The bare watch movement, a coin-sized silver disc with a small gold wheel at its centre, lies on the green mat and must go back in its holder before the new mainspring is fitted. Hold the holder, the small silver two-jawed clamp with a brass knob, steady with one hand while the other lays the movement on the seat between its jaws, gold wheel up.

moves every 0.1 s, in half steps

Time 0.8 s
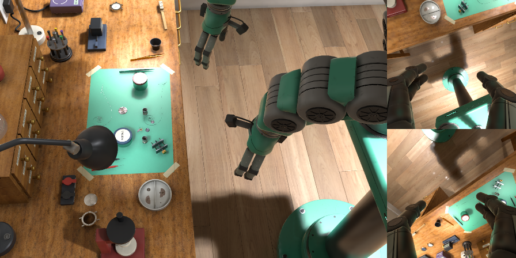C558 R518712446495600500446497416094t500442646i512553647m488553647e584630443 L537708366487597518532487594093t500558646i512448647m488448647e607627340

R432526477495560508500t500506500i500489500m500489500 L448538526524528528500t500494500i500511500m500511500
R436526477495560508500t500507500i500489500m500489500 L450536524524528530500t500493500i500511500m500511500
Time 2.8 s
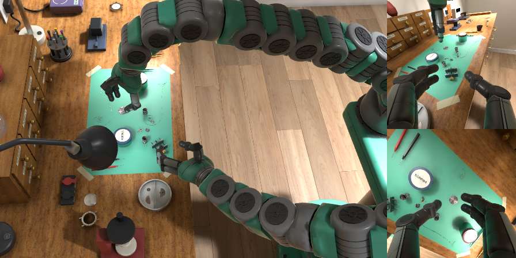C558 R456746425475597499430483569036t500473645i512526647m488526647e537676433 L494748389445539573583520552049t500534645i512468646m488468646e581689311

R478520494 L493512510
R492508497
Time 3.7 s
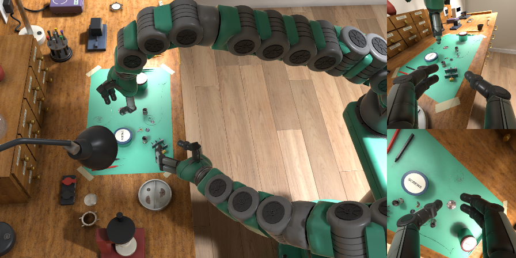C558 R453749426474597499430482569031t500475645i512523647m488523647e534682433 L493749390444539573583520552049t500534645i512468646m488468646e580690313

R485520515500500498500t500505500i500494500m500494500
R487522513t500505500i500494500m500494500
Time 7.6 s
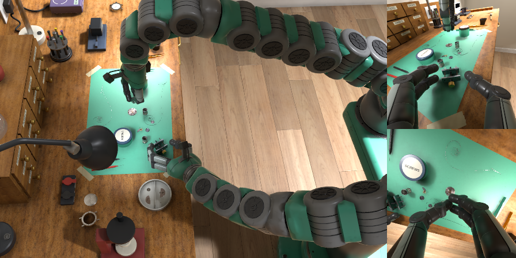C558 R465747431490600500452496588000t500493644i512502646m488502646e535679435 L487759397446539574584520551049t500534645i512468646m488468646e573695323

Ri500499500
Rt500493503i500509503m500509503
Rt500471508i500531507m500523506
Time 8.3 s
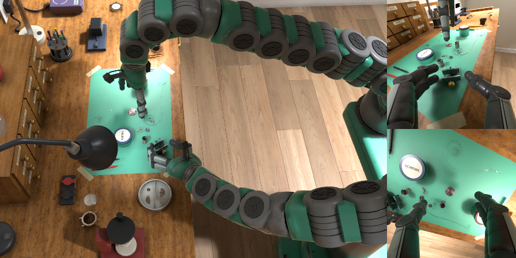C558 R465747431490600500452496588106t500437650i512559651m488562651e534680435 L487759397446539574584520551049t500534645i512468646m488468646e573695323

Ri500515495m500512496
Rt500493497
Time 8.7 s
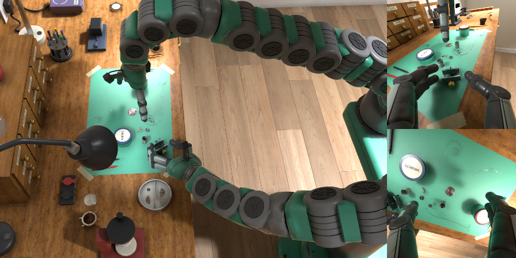C558 R465747431490600500452496588126t500426646i512572647m488573647e534680435 L487759397446539574584520551049t500534645i512468646m488468646e573695323

R498508498t500511500i500489500m500489500
R498510496500500498500t500511500i500489500m500489500
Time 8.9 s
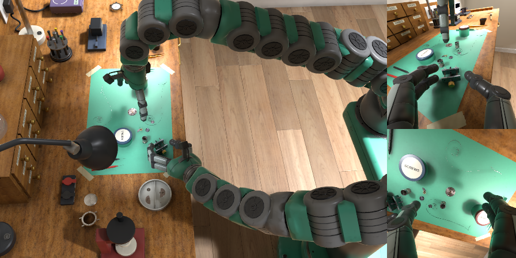C558 R465748431490600500452496588116t500433646i512566647m488566647e534680435 L487759397446539574584520551049t500534645i512468646m488468646e573695323

R496512498t500509500i500489500m500489500 Lt500497500i500503500m500503500
R496514498t500507500i500489500m500489500 Lt500495500i500505500m500505500
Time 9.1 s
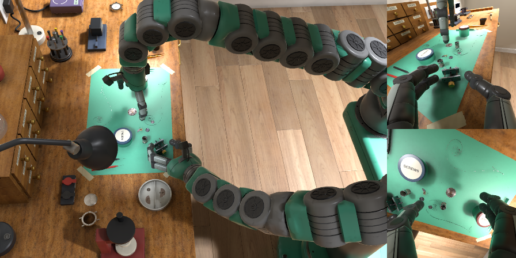C558 R464750431491600500452496588104t500439646i512560647m488560647e533682434 L487759397446539574584520551048t500533645i512468646m488468646e573695323

R496516498500500498500t500505500i500489500m500489500 Lt500495500
R498516498t500505500i500489500m500489500 Lt500495500i500505500m500505500
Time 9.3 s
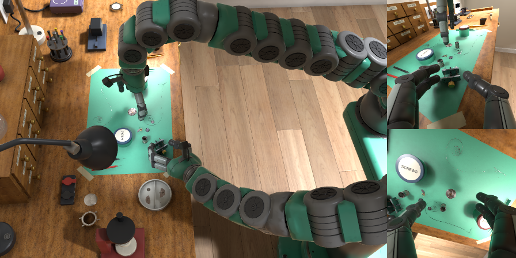C558 R464751430492600500452496588094t500443646i512553647m488553647e532683434 L487759397446539574584520551041t500530646i512471646m488471646e573695323

R498516500t500506499i500489497m500489497 Lt500495500i500505500m500505500
R496514500498500498500t500507499i500489493m500489493 Lt500498500i500501500m500501500
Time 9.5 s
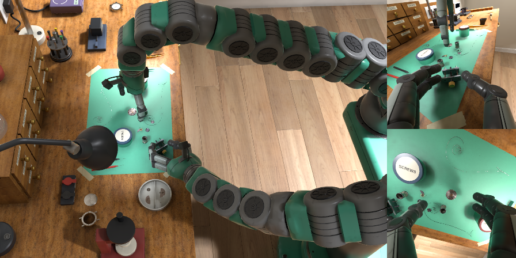C558 R464753430492600500452496588084t500446646i512547647m488547646e532684434 L487759397446539574584520551036t500527646i512474646m488474646e573695323

R496516498t500508499i500488487m500488487 Lt500494498i500504499m500504499
R496518498500500498500t500509497i500488486m500488486 Lt500490497i500506498m500507498
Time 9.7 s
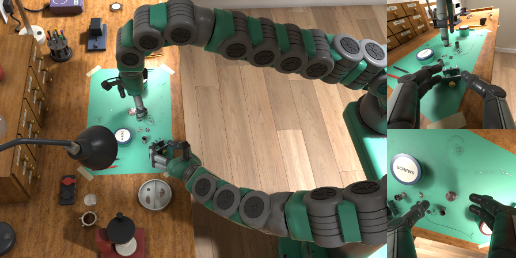C558 R463754430493600499452498588071t500450645i512538641m488538640e531687435 L487759397446539574584520551035t500526645i512475646m488474646e573695323

R498518500t500509494i500489490m500489490 Lt500489497i500508498m500509498
R498518500500500498500t500509491i500490495m500489495 Lm500510498
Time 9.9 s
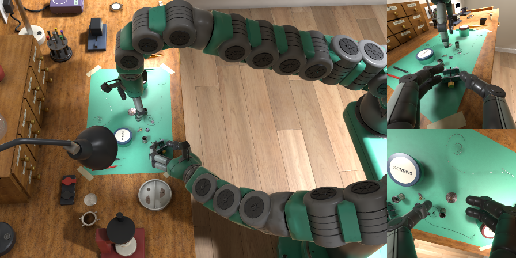C558 R463756430494600500452497588058t500456643i512531632m488531632e530689434 L487759397446539574584520551029t500523644i512479645m488474646e573695323

R498516500t500510488i500490499m500490499
R498514500500500498500t500511489i500495500m500495500 Lt500494499i500501500m500509498
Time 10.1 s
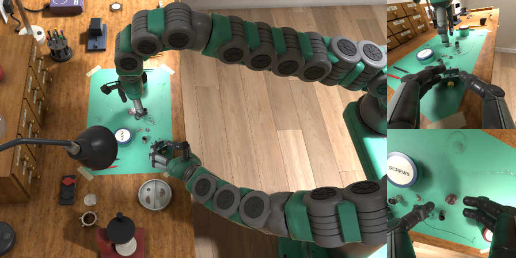C558 R463758430494600499452498588046t500462637i512526631m488525631e529691434 L487759397446539574584520551028t500522644i512482644m488473647e573695323

R500514500t500510493i500495500m500496500 Lt500496499i500499500m500508498
R500516500500500498500t500508497 Lt500498500i500498501m500507499
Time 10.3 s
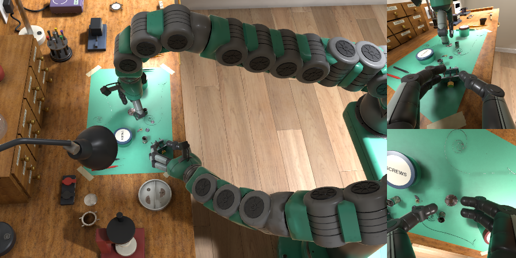C558 R463759430495600500452498588037t500469630i512523631m488523631e529692434 L487759397446539574584520551028t500523645i512482644m488473647e573695323

R498514500t500506500 Lt500499500i500497501m500506499
R498512500t500505500 Lt500499500i500496501m500505499
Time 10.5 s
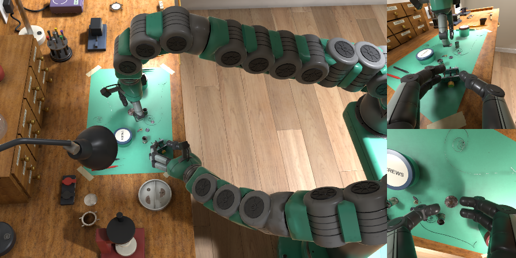C558 R463761430496600500452498588031t500473630i512521631m488522631e528694434 L487759397446539574584520551029t500524645i512481645m488474647e573695323

R498510500500500498500t500504500 Lt500499500m500504499
R500510500t500505498i500498499m500498499 Lt500499500i500497501
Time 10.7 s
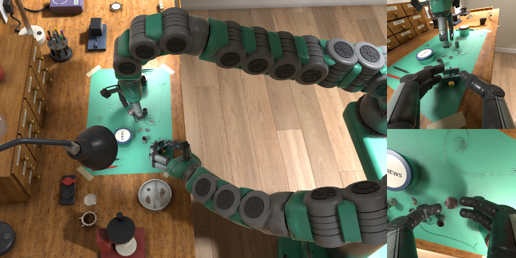C558 R463762430496600500452499588029t500476630i512521631m488521631e528695434 L487759397446539574584520551031t500524646i512479645m488474647e573695323

R498510500t500500499i500500499m500499500
R500506500t500502499i500498499m500498499 Lt500499500
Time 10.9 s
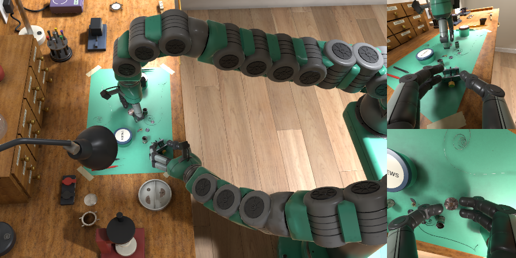C558 R463763430497600500452499588025t500478629i512520630m488521630e527696434 L487759397446539574584520551032t500525646i512478646m488474647e573695323

Rt500500501i500501501m500500501
R500502500i500501501
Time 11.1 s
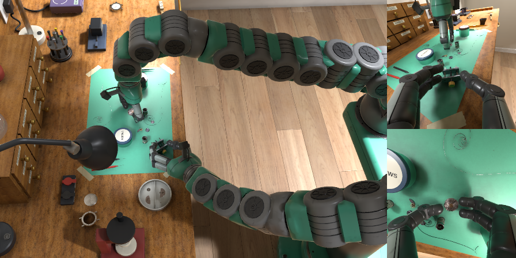C558 R463763430497600500452499588025t500478629i512520630m488520630e528696434 L487759397446539574584520551032t500525646i512477646m488474647e573695323

Lt500499499
Rm500501500 Li500499500m500502499
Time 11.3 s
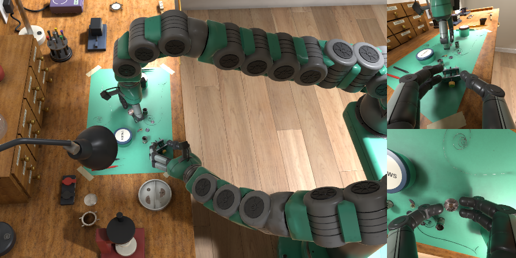C558 R463764430497600500452499588026t500478629i512520631m488521631e528696434 L487759397446539574584520551032t500525646i512477646m488474647e573695323

hold
Lt500497499i500501500m500504499
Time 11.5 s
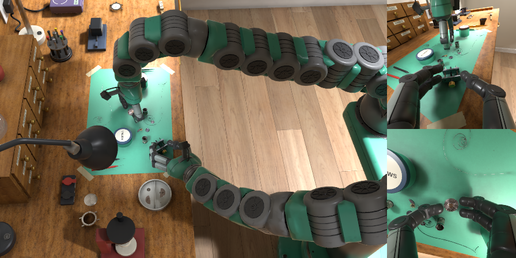C558 R463764430497600500452499588026t500478630i512521631m488521631e528696434 L487759397446539574584520551033t500526645i512477646m488474646e573695323

R500502500 Lt500494498i500503499m500506499
Lt500492498i500505499m500508499
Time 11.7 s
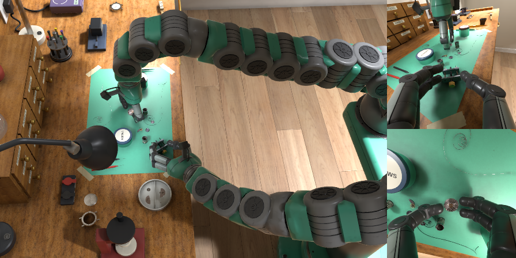C558 R463764430497600500452499588026t500478630i512521631m488521631e528696434 L487759397446539574584520551032t500525645i512478646m488475646e573695323

R500504498
Lt500494499
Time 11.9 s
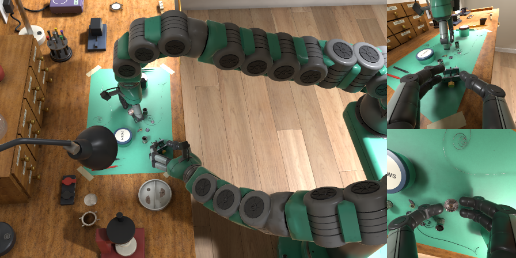C558 R463764430497600500452499588026t500478630i512521631m488521631e528696434 L487759397446539574584520551029t500523645i512480645m488474647e573695323

R500502500 Lt500496499i500501500m500507498
Rt500503500i500497500m500497500 Lt500498500i500498501m500506499
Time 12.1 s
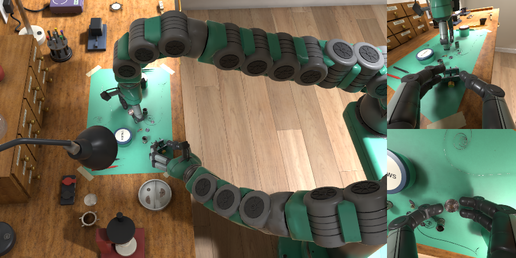C558 R463764430497600500452499588026t500478629i512521631m488521631e528696434 L487759397446539574584520551029t500523645i512481645m488474647e573695323

R500504500t500505500i500495500m500495500 Lt500499500m500505499
Ri500495500 Lt500499500i500497501
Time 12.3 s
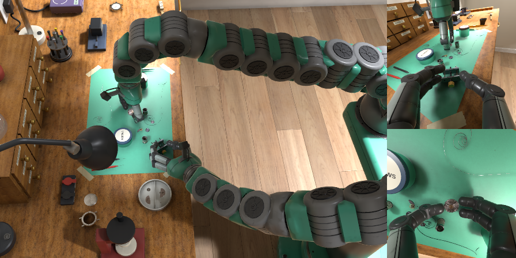C558 R463764430497600500452499588022t500480629i512519631m488519630e528696434 L487759397446539574584520551030t500524645i512480646m488474647e573695323

Rt500504500i500495500m500495500 Lt500499500m500504499
Rt500498500i500499500m500500501 Lt500499500i500498500
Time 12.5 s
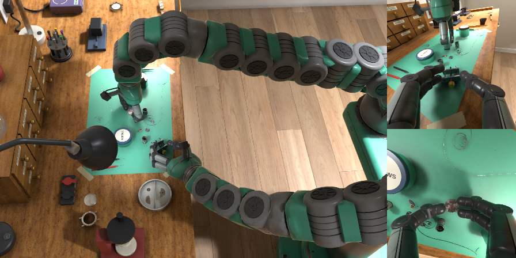C558 R463764430497600500452499588019t500481630i512517631m488518631e528696434 L487759397446539574584520551031t500525646i512479646m488474647e573695323

Rt500500499i500498499m500499499 Li500498500m500503499
Rt500502498i500497498m500498499
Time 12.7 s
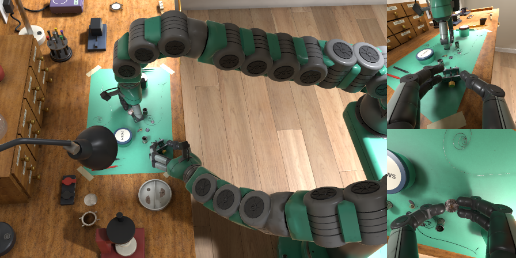C558 R463764430497600500452499588019t500481629i512516631m488517630e528696434 L487759397446539574584520551032t500525646i512478646m488474647e573695323

R500504500t500502499 Lt500499499
Rt500503499m500497499
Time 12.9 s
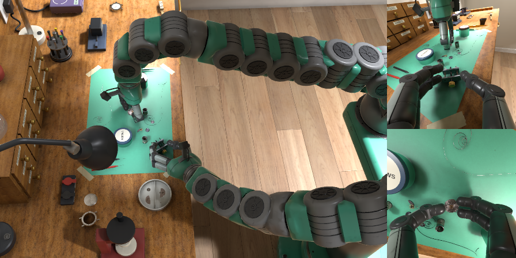C558 R463764430497600500452499588019t500481629i512516631m488517630e528696434 L487759397446539574584520551033t500525646i512477646m488474647e573695323

Ri500497499
Lt500497499i500501499m500504499
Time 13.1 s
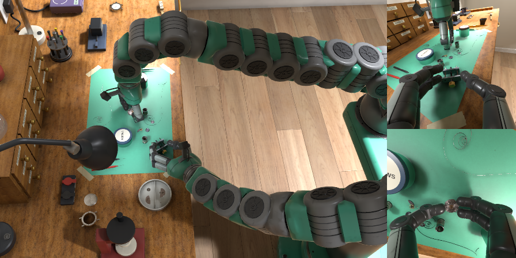C558 R463764430497600500452499588019t500481629i512516631m488517630e528696434 L487759397446539574584520551033t500526645i512477646m488475647e573695323

R500502500 Lt500493499i500503499m500506499
R502490498 Lt500493498i500504499m500507499
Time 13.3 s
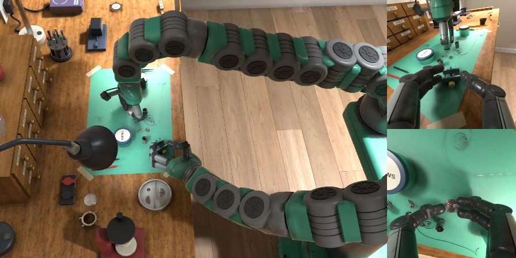C558 R463764430497600500452499588019t500481629i512516631m488517630e527696434 L487759397446539574584520551031t500524645i512478646m488475647e573695323

R502474496 Lt500493498
R509460489500502500500 Lt500495499
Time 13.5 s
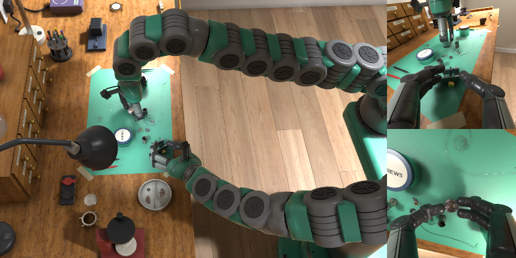C558 R463761429497600500452499588019t500481629i512516631m488517630e528696434 L487759397446539574584520551029t500523645i512480645m488474647e573695323

R517456481 Lt500497499i500499500m500506498
R528462468500502500500e529432488 Lt500499500m500505499
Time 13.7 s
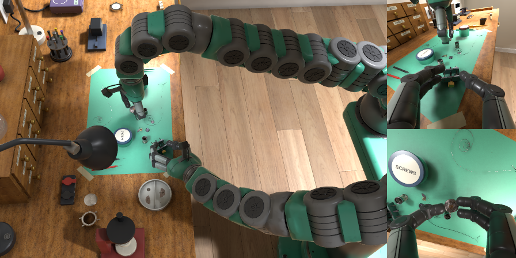C558 R465757427496600500453499588019t500481629i512516631m488517630e530690432 L487759397446539574584520551030t500524645i512480645m488474647e573695323

R535474462502504500500e535432487 Li500498501
R541486459502504500500e538436475 Lt500499500i500498501m500504499
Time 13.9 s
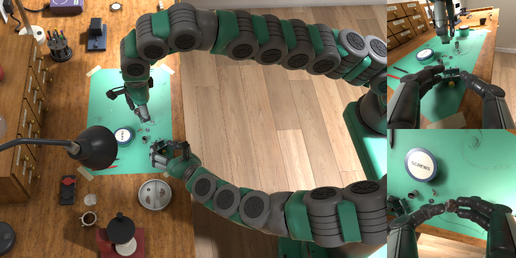C558 R469755423496600501454497589019t500481629i512516631m488517630e533683431 L487759397446539574584520551031t500525645i512479646m488474647e572695323

R543490455500504500500e541438463
R548498449500504500500e541448459 Lt500499500
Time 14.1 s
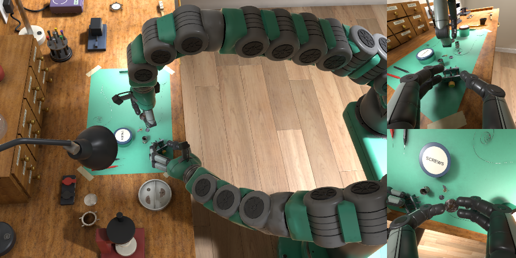C558 R474754418496600501456498590019t500481629i512516631m488517630e538676427 L487759397446539574584520551032t500525646i512478646m488474647e573695323

R546500451 L500500500i500499500
R539506459502504500500 Lm500503500
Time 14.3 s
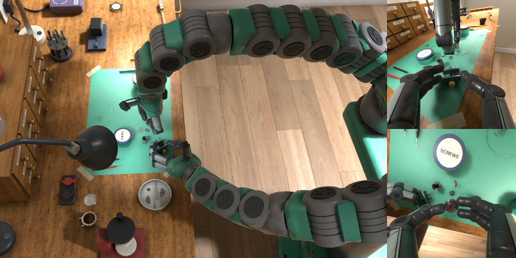C558 R479754413495600501457497590019t500481629i512516631m488517630e542672423 L487759397446539574584520551032t500525646i512478646m488475647e572695323

R535506464 L500500500
R530512468 Li500499500
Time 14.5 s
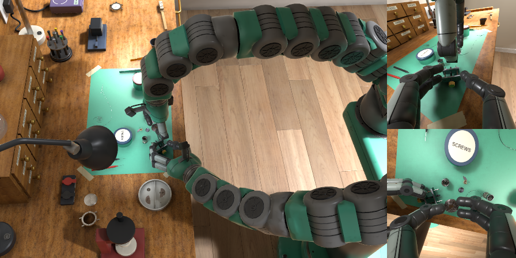C558 R483755410495600502458496591019t500481629i512516631m488517630e545669420 L487759397446539574584520551032t500525646i512478646m488474647e572695323

R526510472 L500500500
R522510478 Lm500502499
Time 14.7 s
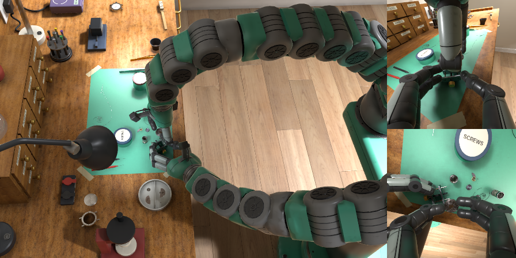C558 R486757407496600502458496590019t500481629i512516631m488517630e547668418 L487759397446539574584520551033t500525646i512477646m488474647e572695323

R515506483500502500500
R511506489
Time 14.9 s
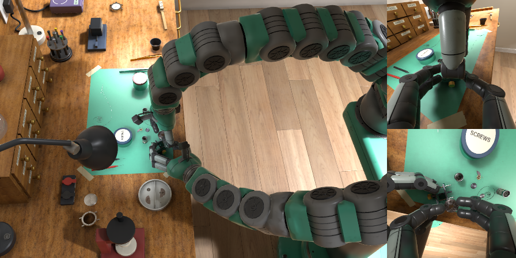C558 R487757405495600502458496591019t500481629i512516631m488517630e549667416 L487759397446539574584520551033t500525646i512477646m488474647e572695323

R506504494 Lm500503499
Lt500498499m500504499
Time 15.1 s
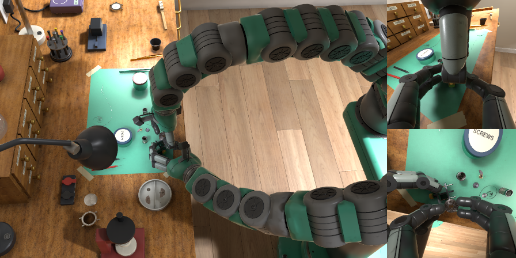C558 R487757405495600502458496591019t500481629i512516631m488517630e549667416 L487759397446539574584520551033t500525646i512477646m488474647e572695323

Lt500497499i500501500
hold
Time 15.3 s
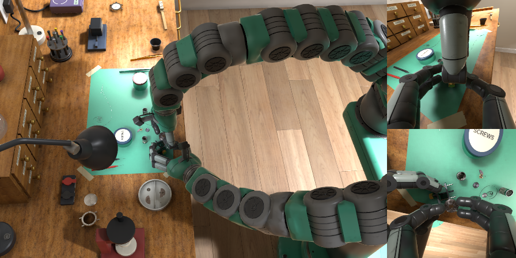C558 R487757405495600502458496591019t500481629i512516631m488517630e549667416 L487759397446539574584520551032t500525646i512477646m488474647e573695323

R498502496 Lt500495499i500503499m500506499
R493506487498498502500 Lt500494499
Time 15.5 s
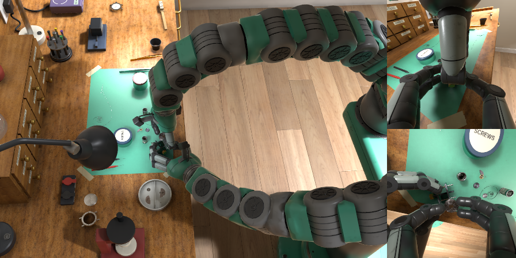C558 R487758404495600502458496591019t500481629i512516631m488517630e549667415 L487759397446539574584520551031t500525645i512478646m488475647e573695323

R490510479
R490510479498498502500 Li500502500m500507499
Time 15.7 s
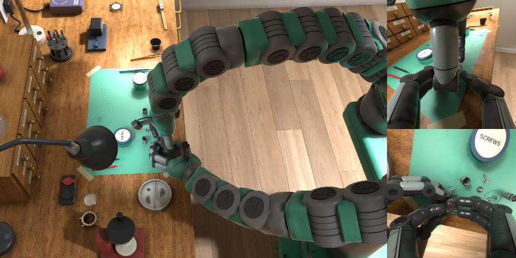C558 R486759402495600501458497590019t500481629i512516631m488517630e548668415 L487759397446539574584520551030t500524646i512479646m488474647e573695323

R491508481
R493504487 Lm500508498
